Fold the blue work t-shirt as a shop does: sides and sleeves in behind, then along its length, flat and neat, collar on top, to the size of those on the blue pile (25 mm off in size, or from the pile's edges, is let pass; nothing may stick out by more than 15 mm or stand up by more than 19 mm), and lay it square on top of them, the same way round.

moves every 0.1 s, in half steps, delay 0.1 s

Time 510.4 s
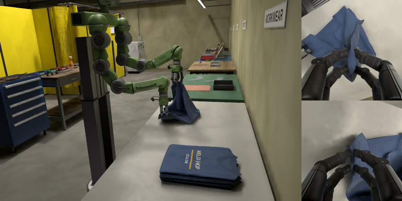C517 R518645642502598521507479597000t518493647i518509648m482508648r482492648e439586629 L548600691500600500569500573001t519508645i518491644m482489645r482508644e479564713

R495484497497496497500 L497496503500502500500e497490503
R492478493495496497500 L495494505500504500500e497486503
R494472491493494495500 L495492507500506498500e495490503
R494466489492492493500 L495492507500506498500e495494503
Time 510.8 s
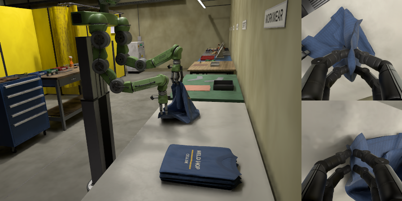C517 R517642641504598518504482598000t518493647i518509648m482508648r482492648e438585629 L548599692501600499570500571001t519508645i518491644m482489645r482508644e478562714

R491462488492492493500 L495490507500506498500e495492503
R490460484492490493500 L496490509500508498500e493490504
R490458482490488494500 L496490509499510496500e491490506
R489454478490486492500 L494488511499512496500e489492506
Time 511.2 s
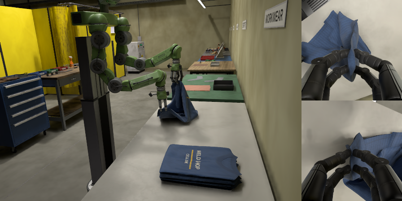C517 R516634638508599513497487599000t518493647i518509648m482508648r482492648e435584629 L548597694502600499574499567001t519508645i518491644m482489645r482508644e476561715

R489450476490484492500 L493488514499514496500e489492506
R488450472490482494500 L493486516499514496500
R487450468490478494500 L493486516499516496500
R486450464490476494500 L494486518501518494500
